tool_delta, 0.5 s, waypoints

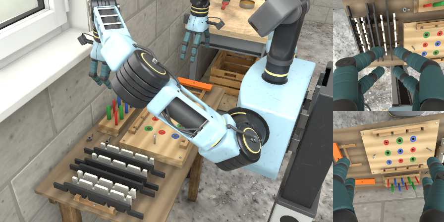R 127 527 1093, 0 100 0, -47 0 -88, 112, tips 19 -66 131, 19 66 131, -19 66 131, -19 -66 131. L -152 525 860, 0 100 0, 47 0 88, 13, tips 19 15 131, 19 -14 131, -19 -14 131, -19 15 131. Base. Camera 836, 3 59 81, 100 -4 0

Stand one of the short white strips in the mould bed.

R500498500500500500500 L500502499500500500501t500500500i500500500m500500500r500500500 B531385556
